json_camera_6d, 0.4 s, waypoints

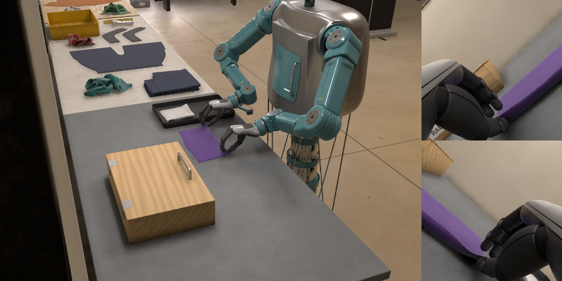R -20 -71 1906, -54 81 23, -78 -37 -51, 10, tips 15 35 124, 21 60 125, 4 60 125. L 59 32 1722, -54 80 25, 78 38 50, 12, tips 15 -34 124, 21 -61 125, 4 -61 125. Base. Camera 1736, 0 -87 -48
{"right": {"position": [-0.020, -0.071, 1.906], "rotation": [0.321, 0.455, -0.830, -0.777, -0.375, -0.506], "gripper": 0.010, "thumb": [0.015, 0.035, 0.124], "index": [0.021, 0.060, 0.125], "middle": [0.004, 0.060, 0.125]}, "left": {"position": [0.059, 0.032, 1.722], "rotation": [-0.308, -0.463, 0.831, 0.780, 0.376, 0.499], "gripper": 0.012, "thumb": [0.015, -0.034, 0.124], "index": [0.021, -0.061, 0.125], "middle": [0.004, -0.061, 0.125]}, "base": [0.000, 0.000, 0.000]}

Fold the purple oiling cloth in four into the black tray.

{"right": {"position": [-0.006, -0.079, 1.908], "rotation": [0.321, 0.456, -0.830, -0.777, -0.375, -0.506], "gripper": 0.026, "thumb": [0.015, 0.024, 0.124], "index": [0.021, 0.070, 0.125], "middle": [0.004, 0.069, 0.125]}, "left": {"position": [0.073, 0.025, 1.724], "rotation": [-0.309, -0.463, 0.831, 0.780, 0.376, 0.500], "gripper": 0.027, "thumb": [0.015, -0.024, 0.124], "index": [0.021, -0.070, 0.125], "middle": [0.004, -0.069, 0.125]}, "base": [0.000, 0.000, 0.000]}
